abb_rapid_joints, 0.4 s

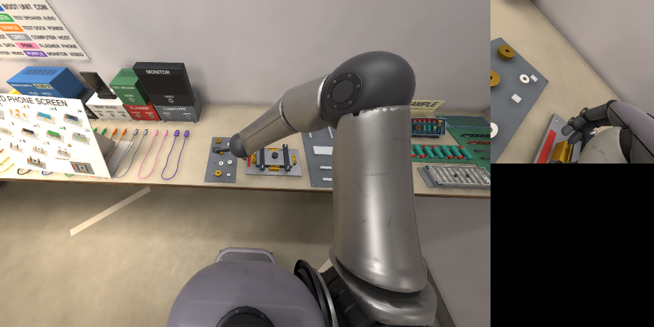R joints 130 -3 33 108 76 43 -55, 496 14 68, 0 -1 -100, 97 -22 0, 30, tips 13 18 104, 20 60 106, 5 61 105, -8 34 56. Torso joints 762. Base. Head 2 58. Camera 120 2 597, 53 2 -85, 4 -100 0
MoveAbsJ [130.4,-2.8,33.3,108.2,76.1,42.6,-55.2], vmax, fine, tool0;
g_MoveTo 29.7;
Set_thumb [12.6,18.1,104.3];
Set_index [19.6,60.1,105.8];
Set_middle [4.8,60.7,104.8];
Set_ring [-8.2,33.9,55.6];
Set_torso [762.3];
Set_base [0.0,0.0,0.0];
Set_head [2.4,57.9];

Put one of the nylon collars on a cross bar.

MoveAbsJ [125.2,-9.3,36.5,101.8,71.8,38.8,-59.3], vmax, fine, tool0;
g_MoveTo 30.0;
Set_thumb [12.8,18.4,104.3];
Set_index [19.6,60.2,105.8];
Set_middle [4.8,60.7,104.7];
Set_ring [-8.2,33.9,55.7];
Set_base [0.1,-0.1,0.0];
